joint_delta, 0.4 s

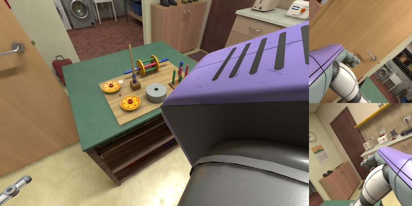R joints -9 -6 103 140 57 -46 59, 80 -584 340, 84 -43 -33, -35 -89 28, 96, tips 15 -12 123, 21 106 124, 4 106 125, -13 107 122. L joints 7 12 -7 143 27 -37 68, 427 58 268, 45 -88 -12, -89 -45 -7, 96, tips 15 12 123, 21 -106 124, 4 -106 125, -13 -107 122. Torso joints 434. Base. Head -55 47. Camera 131 -65 556, 39 -55 -73, -82 -58 0

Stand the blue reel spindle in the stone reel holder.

R501501499499498499499500 L500499498499498500500500 B501492494
